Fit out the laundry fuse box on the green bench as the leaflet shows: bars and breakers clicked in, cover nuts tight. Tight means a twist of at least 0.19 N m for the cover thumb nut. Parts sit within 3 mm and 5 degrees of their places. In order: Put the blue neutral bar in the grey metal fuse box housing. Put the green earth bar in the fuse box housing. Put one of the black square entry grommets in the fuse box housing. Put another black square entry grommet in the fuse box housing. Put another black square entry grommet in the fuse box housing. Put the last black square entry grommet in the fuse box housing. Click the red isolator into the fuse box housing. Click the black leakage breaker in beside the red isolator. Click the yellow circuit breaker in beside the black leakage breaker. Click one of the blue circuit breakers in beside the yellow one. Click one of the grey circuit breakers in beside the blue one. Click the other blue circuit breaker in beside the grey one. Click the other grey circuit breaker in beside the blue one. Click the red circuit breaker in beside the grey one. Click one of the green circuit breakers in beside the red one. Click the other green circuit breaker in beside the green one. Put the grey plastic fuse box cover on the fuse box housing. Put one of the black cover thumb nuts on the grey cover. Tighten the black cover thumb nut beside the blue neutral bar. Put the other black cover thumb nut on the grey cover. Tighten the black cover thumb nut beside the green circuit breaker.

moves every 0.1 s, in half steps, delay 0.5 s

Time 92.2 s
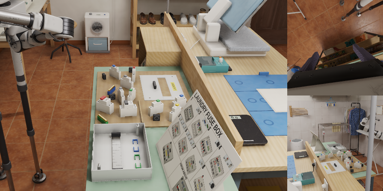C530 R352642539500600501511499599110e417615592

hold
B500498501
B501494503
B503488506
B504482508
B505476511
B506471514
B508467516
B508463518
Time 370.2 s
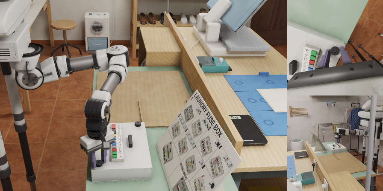C530 R466702477500600500439500421033e478635566

R500500500500378500500
R500500500500386500500
R500500500500426500500
Re500504502
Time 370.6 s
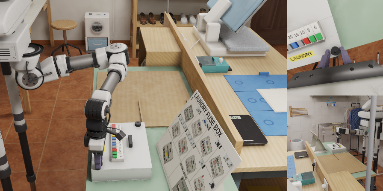C530 R466702477500600500523500403033e477632566

R500500500498494500500
hold
hold
R500500500500502500467
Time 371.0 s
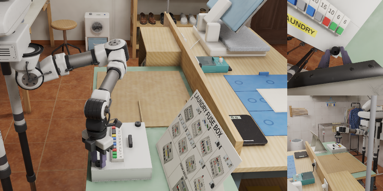C530 R466702477500600500587500451033e477628565

hold
hold
hold
R498500500502508502500
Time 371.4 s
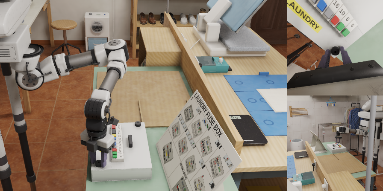C530 R466702477500600500590499456033e477629566

R498500500502548500500
R498500500502594500500
R498500500502618500500
R498500500502624500500
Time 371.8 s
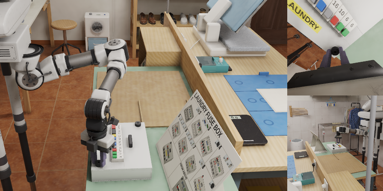C530 R466702477500600500590499456025e477629566

R498500500502624500500
R498500500502624500500
R498500500502624500500e504524500
R498500500502624500500
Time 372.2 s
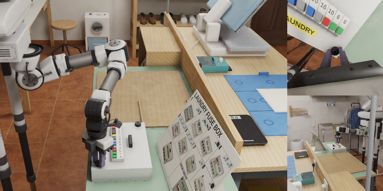C530 R466702477500600500562500422025e477631566

R498500500502624500500
R498500500504626500500
R498500500504626498500
R498500500502624498500
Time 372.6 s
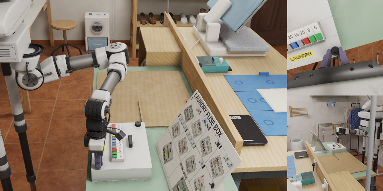C530 R466702477500600499479499402025e477634566

R500500500502624500500
R500500502502624498500
R500500502502624498500e502518498
R500500500502622498500
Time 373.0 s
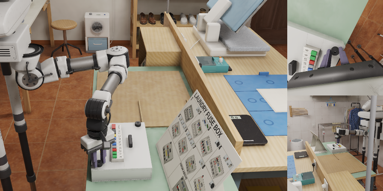C530 R466702477500600500411500455025e478637566

R500500500500622500500
R500500500500624500500
R500500500502624500500
R500500500502622498500
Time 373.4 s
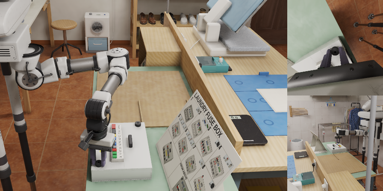C530 R466703477500600500409500541025e478640566

R500500500502622498500
R500500500502624500500e500508502
R500500500502624500500
R500500500502622498500
